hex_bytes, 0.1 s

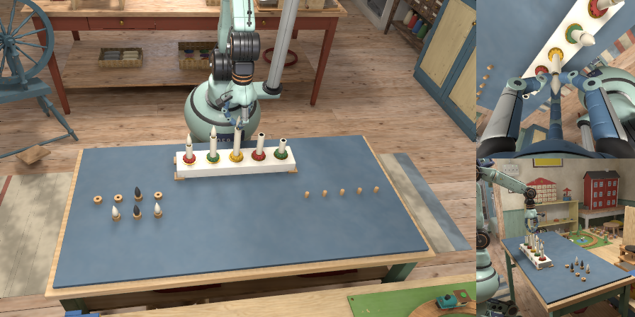R 47 709 909, 0 100 0, -32 0 95, 13, tips 0 -15 146, 13 6 146, -13 8 146. Base. Camera 913, 4 69 72, 100 -6 0

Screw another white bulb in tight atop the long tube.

8008008008007FF7BFE3B8007DC8078288138077D981A807800800800
